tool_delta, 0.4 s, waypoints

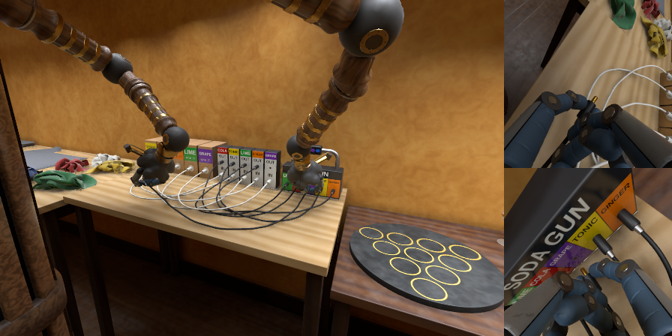R 233 383 980, 28 76 59, -32 65 -69, 0, tips 0 22 144, 15 1 177, 0 -24 104, -14 1 178. L -414 333 919, -62 66 42, -55 -75 38, 0, tips 0 -23 143, 15 -1 178, 0 24 102, -15 -1 178. Base. Camera 429, 0 29 96, 100 -1 0

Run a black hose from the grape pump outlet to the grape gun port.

R500500500t500506492i482500489m500499508r518500489 L427544435513480519500t500492489i483500489m500501509r517500490 B500500500
